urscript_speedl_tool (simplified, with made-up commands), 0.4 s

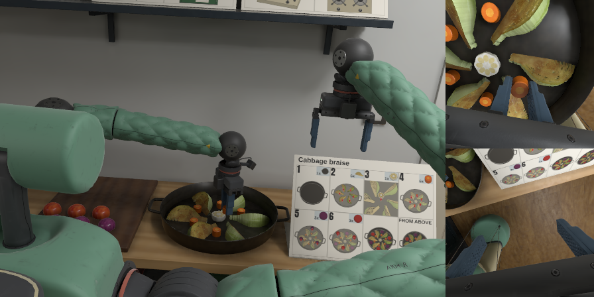R 301 326 914, 0 100 0, 100 0 -9, 110. L 46 622 1096, -1 100 -1, 39 0 -92, 25. Camera 705, 2 36 93, 100 -5 0

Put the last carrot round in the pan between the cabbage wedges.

right: speedl(in_tool([0.001, -0.001, 0.000, 0.00, 0.00, 0.00]), a=5)
right: rq_move(0)
left: speedl(in_tool([0.109, 0.026, 0.108, -0.01, 0.01, -0.06]), a=5)
left: rq_move(220)
